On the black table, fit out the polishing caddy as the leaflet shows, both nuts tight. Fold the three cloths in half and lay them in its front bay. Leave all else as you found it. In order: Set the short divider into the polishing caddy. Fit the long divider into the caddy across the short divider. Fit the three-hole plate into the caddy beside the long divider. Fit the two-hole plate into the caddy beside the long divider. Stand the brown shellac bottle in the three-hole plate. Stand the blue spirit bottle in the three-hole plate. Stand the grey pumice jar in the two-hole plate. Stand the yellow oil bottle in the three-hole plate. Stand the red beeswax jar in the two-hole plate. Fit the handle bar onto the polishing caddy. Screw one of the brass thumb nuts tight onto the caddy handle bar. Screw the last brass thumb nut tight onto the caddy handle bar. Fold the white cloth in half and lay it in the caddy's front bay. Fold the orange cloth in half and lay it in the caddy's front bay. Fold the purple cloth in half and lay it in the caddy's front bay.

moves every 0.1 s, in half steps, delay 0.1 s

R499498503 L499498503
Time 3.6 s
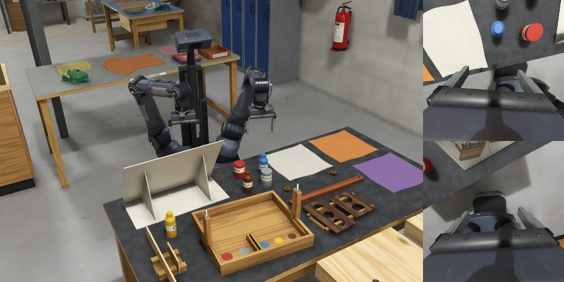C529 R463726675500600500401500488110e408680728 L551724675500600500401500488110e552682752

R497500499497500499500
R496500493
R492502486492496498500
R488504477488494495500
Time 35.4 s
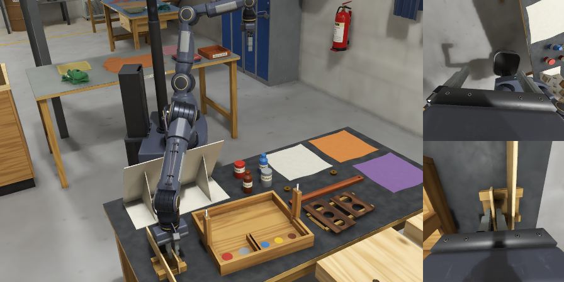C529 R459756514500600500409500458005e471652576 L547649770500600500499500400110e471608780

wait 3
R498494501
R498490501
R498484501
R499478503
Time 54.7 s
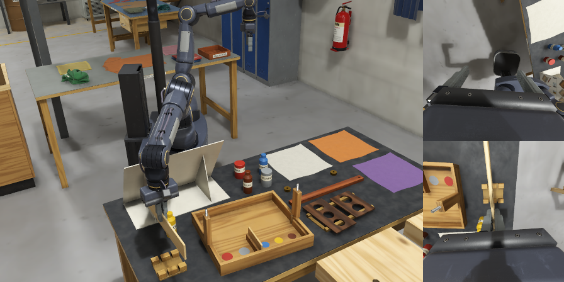C529 R455712512500600499413499451005e469635586 L547649770500600500499500400110e471607780

R565460531502464499500
R564464529500464500500
R565468531500464500500
R566474533500464500500
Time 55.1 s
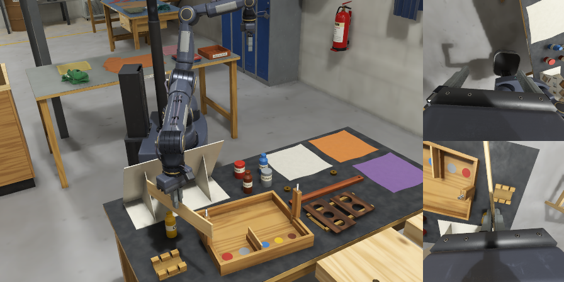C529 R468704518500600500428500430005e471628593 L547649770500600500499500400110e471607780

R565484531500466500500
R566494528500466500500
R563498528500466500500
R564498529502464499500
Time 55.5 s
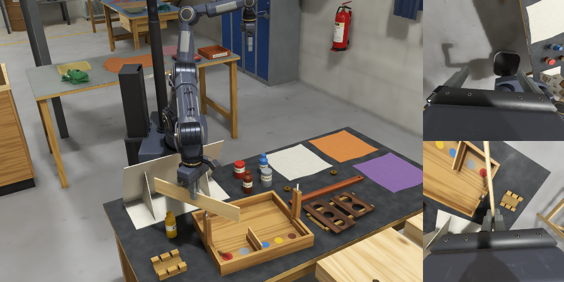C529 R482702524500600500448500415005e474623599 L547650770500600500499500400110e471607780

R565498531502464499500
R567498530499464498500
R566498528499464498500
R564498529500464500500
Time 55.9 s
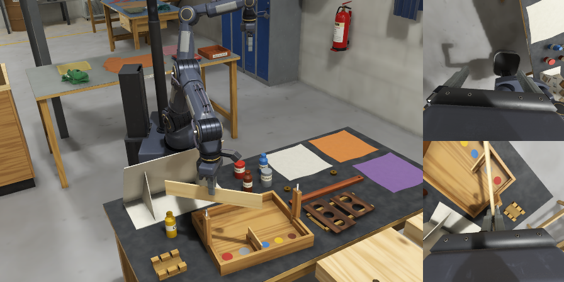C529 R497702530500600500472500404005e476621602 L547650770500600500499500400110e471607780

R564498529500464500500
R564498529500466500500
R563498528500466500500
R566498528500464500500
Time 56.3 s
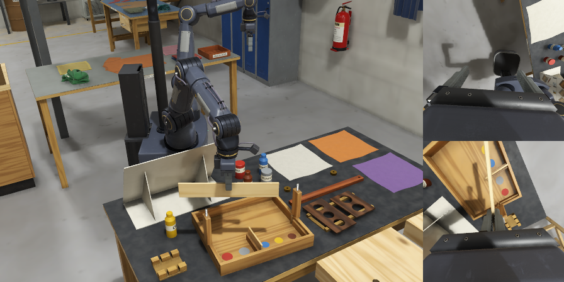C529 R512702536500600500501500400005e479621603 L547650770500600500499500400110e471607780

R564498529499464498500
R564498529501464497500
R559502528500466500500
R551506523500470500500e527508503
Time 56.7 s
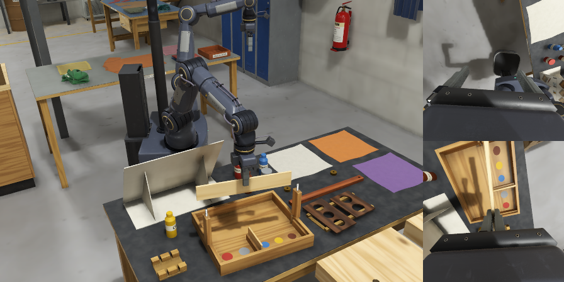C529 R526703542500600500527500404005e483622604 L547650770500600500499500400110e471607780

R535518516500480500500
R515528510
R502534503
R498532501
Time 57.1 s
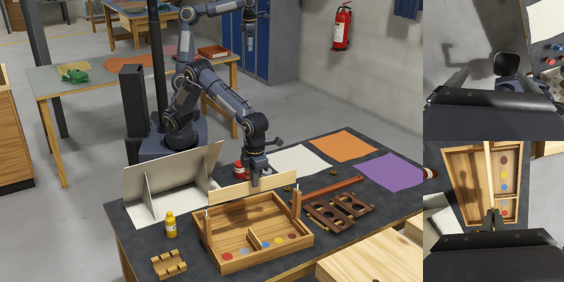C529 R531708544500600500535500406005e487624603 L547650770500600500499500400110e471607780

R498528501
R498522501
R498512501
R497506502
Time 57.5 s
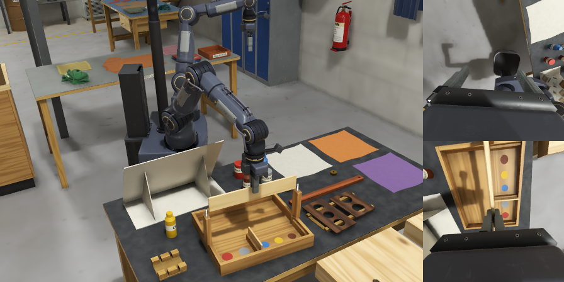C529 R531713543500600500535500406005e488625602 L547650770500600500499500400110e471607780

R498502504
hold
hold
hold
R498498501
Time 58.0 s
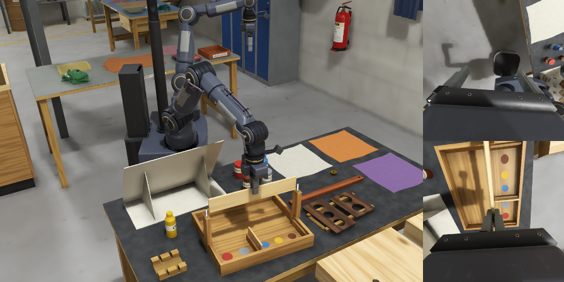C529 R531714544500600500535500406005e488625602 L547650770500600500499500400110e471607780

R498502501
R497506502
R497506502
R498506501
R498506501
